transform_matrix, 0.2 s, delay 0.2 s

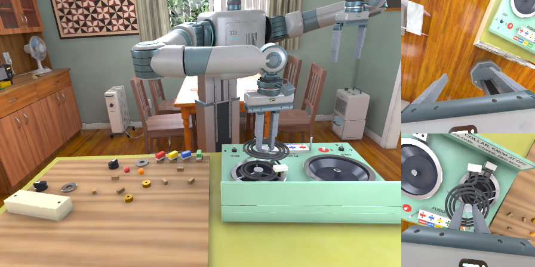R 609 -265 141, -2 -2 -100, -32 -95 2, 27. L 460 262 329, 0 0 -100, 0 -100 0, 128. Base. Camera 1165 -752 507, -82 40 -40, 46 89 -5
right matrix: 0.948 -0.317 -0.016 0.609 -0.317 -0.948 -0.018 -0.265 -0.010 0.022 -1.000 0.141; gripper: 0.027
left matrix: 1.000 0.000 -0.002 0.460 0.000 -1.000 0.002 0.262 -0.002 -0.002 -1.000 0.329; gripper: 0.128
base: 0.000 0.000 0.000

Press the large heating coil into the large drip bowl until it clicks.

right matrix: 0.895 -0.446 0.001 0.685 -0.446 -0.895 -0.006 -0.177 0.003 0.005 -1.000 0.141; gripper: 0.000
left matrix: 1.000 0.000 -0.002 0.459 0.000 -1.000 0.001 0.263 -0.002 -0.001 -1.000 0.329
